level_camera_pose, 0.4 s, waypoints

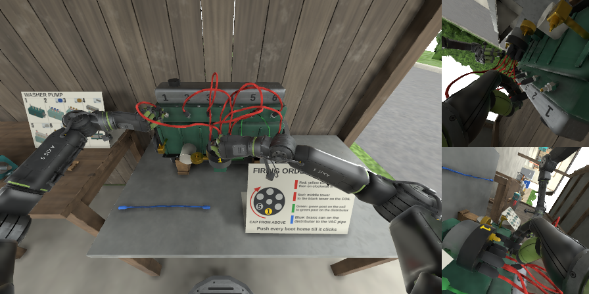R -1 354 420, -40 34 85, -90 1 -43, 13, tips 15 32 124, 22 60 126, 5 60 125, -10 43 56, -22 42 51. L -239 262 506, 51 -19 84, -81 -43 39, 12, tips 16 -33 124, 24 -60 125, 5 -61 126, -10 -43 56, -22 -42 51. Base. Head 0 41. Camera 678, 0 66 75, 100 0 0
R500588355460534585410501457013t500500500i500500500m500500500r500500500l500500500 L440565376551481584419457539012t500500500i500500500m500500500r500500500l500500500 B500500500 E500500

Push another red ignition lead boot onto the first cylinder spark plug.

R500591355460531586409501458000t503530488i498483493m500486494l501500500 L440565376551481584419457539000t503470487i497514494m500517491
